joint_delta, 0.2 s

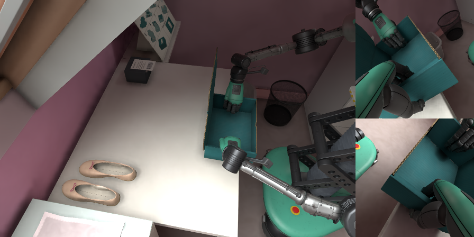R joints 44 32 -46 89 64 -81 -54, 479 -124 721, 0 -24 -97, -1 97 -24, 4, tips 15 47 122, 16 65 124, 4 66 124, -13 65 121, -28 63 109. L joints 40 39 -38 85 87 -74 -71, 488 149 738, 1 -9 -100, 1 100 -9, 34, tips 15 -27 125, 21 -75 126, 4 -76 126, -13 -75 122, -28 -71 109. Torso joints 217. Base. Camera 595 624 1539, 13 -61 -78, -98 -18 -2

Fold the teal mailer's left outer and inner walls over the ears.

R501500499501494500505496t509541467i503474489m501487494r501495498l500501500 L506504490509479497517495t500495500i500501500m500501500r500500500l500505500 B500500500
